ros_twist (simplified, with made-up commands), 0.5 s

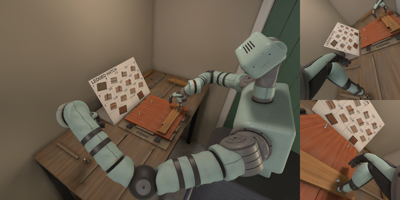R 463 -138 80, 0 -2 -100, 97 -25 1, 63, tips 12 1 105, 18 77 106, 4 77 105. L 618 354 212, 0 -1 -100, -58 82 -1, 74, tips 12 4 104, 18 -82 105, 3 -83 105. Base. Camera 191 628 713, 41 -68 -60, -85 -52 1

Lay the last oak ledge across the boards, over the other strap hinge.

right_twist: {linear: {x: 0.044, y: -0.201, z: 0.000}, angular: {x: 0.01, y: -0.01, z: -0.70}}
right_gripper: {position: 0.063}
right_thumb: {thumb_x: 0.000, thumb_y: 0.000, thumb_z: 0.000}
right_index: {index_x: 0.000, index_y: 0.000, index_z: 0.000}
right_middle: {middle_x: 0.000, middle_y: 0.000, middle_z: 0.000}
left_twist: {linear: {x: 0.000, y: -0.001, z: 0.000}, angular: {x: 0.00, y: 0.00, z: 0.00}}
left_gripper: {position: 0.074}
left_thumb: {thumb_x: 0.000, thumb_y: 0.000, thumb_z: 0.000}
left_index: {index_x: 0.000, index_y: 0.000, index_z: 0.000}
left_middle: {middle_x: 0.000, middle_y: 0.000, middle_z: 0.000}
cmd_vel: {linear: {x: 0.000, y: 0.000}, angular: {z: 0.000}}
